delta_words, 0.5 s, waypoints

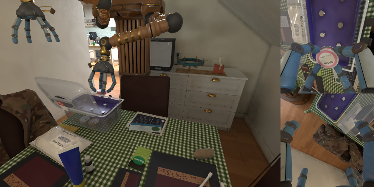R -584 50 851, 3 100 -7, -50 -4 -87, 195, tips 0 -110 179, 109 0 179, 0 109 179, -109 0 179. L -246 345 798, -13 94 -31, -40 24 89, 61, tips 0 40 178, 41 0 178, 0 -41 178, -40 0 178. Camera 572, -1 42 91, 100 1 0

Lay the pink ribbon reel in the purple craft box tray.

R near 1 tipaway 0 L left 14 down 57 near 27 tipaway 4 tipright 2 close 15t500490496i485500494m501516494r513501495
